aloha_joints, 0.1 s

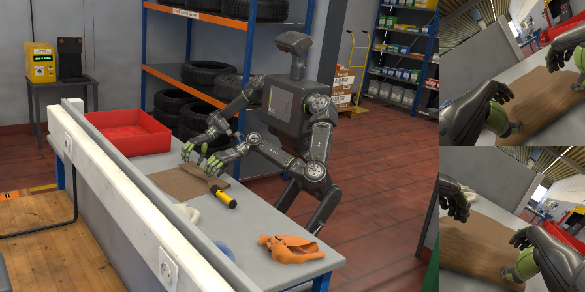R joints 32 32 -55 119 -2 -71 67, 505 -76 900, 37 18 -91, 93 -1 38, 51, tips 15 14 124, 21 80 125, 4 80 125, -13 80 122, -28 82 109. L joints 36 34 -61 122 -2 -74 73, 489 69 901, 37 -18 -91, -93 0 -37, 52, tips 15 -13 124, 21 -80 125, 4 -80 125, -13 -80 122, -28 -83 109. Torso joints 432. Base. Camera 1420 1486 1670, -52 -78 -36, -84 53 8
[0.637, 0.601, -1.067, 2.122, -0.032, -1.283, 1.267, 0.54, 0.015, -0.013, 0.124, 0.021, -0.080, 0.125, 0.004, -0.080, 0.125, -0.013, -0.080, 0.122, -0.028, -0.083, 0.109, 0.567, 0.562, -0.952, 2.075, -0.034, -1.241, 1.173, 0.54, 0.015, 0.014, 0.124, 0.021, 0.080, 0.125, 0.004, 0.080, 0.125, -0.013, 0.080, 0.122, -0.028, 0.082, 0.109, 0.432, 0.000, 0.000, 0.000]

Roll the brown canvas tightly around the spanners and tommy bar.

[0.643, 0.600, -1.062, 2.119, 0.000, -1.292, 1.261, 0.56, 0.015, -0.011, 0.124, 0.021, -0.082, 0.125, 0.004, -0.082, 0.125, -0.013, -0.083, 0.122, -0.028, -0.085, 0.109, 0.575, 0.561, -0.950, 2.076, -0.004, -1.259, 1.163, 0.56, 0.015, 0.012, 0.124, 0.021, 0.082, 0.125, 0.004, 0.082, 0.125, -0.013, 0.082, 0.122, -0.028, 0.084, 0.109, 0.432, 0.000, 0.000, 0.000]
